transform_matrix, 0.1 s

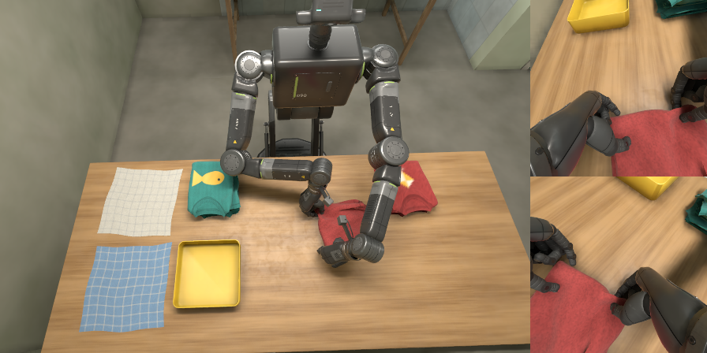R 456 17 20, 20 52 -83, 25 -84 -47, 0, tips 16 36 123, 17 56 124, 7 45 63, -10 43 56, -22 42 51. L 577 44 26, -42 18 -89, -38 85 36, 29, tips 15 -17 124, 16 -77 125, 6 -44 73, -10 -40 64, -21 -39 59. Base. Camera 782 -191 1074, -42 1 -91, 3 100 -1
right matrix: 0.947 0.254 0.196 0.456 0.118 -0.844 0.524 0.017 0.298 -0.473 -0.829 0.020; gripper: 0.000; thumb: 0.016 0.036 0.123; index: 0.017 0.056 0.124; middle: 0.007 0.045 0.063; ring: -0.010 0.043 0.056; little: -0.022 0.042 0.051
left matrix: -0.822 -0.380 -0.424 0.577 -0.489 0.853 0.184 0.044 0.292 0.359 -0.887 0.026; gripper: 0.029; thumb: 0.015 -0.017 0.124; index: 0.016 -0.077 0.125; middle: 0.006 -0.044 0.073; ring: -0.010 -0.040 0.064; little: -0.021 -0.039 0.059
base: 0.000 0.000 0.000

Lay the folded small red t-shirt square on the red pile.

right matrix: 0.947 0.254 0.196 0.456 0.119 -0.844 0.522 0.017 0.298 -0.471 -0.830 0.019; thumb: 0.017 0.047 0.119; index: 0.018 0.047 0.121; middle: 0.007 0.044 0.063; ring: -0.011 0.043 0.056; little: -0.021 0.042 0.051
left matrix: -0.820 -0.377 -0.431 0.578 -0.494 0.846 0.201 0.043 0.289 0.378 -0.880 0.026; gripper: 0.019; thumb: 0.015 -0.021 0.124; index: 0.015 -0.073 0.125; middle: 0.006 -0.044 0.072; ring: -0.010 -0.040 0.063; little: -0.021 -0.039 0.057
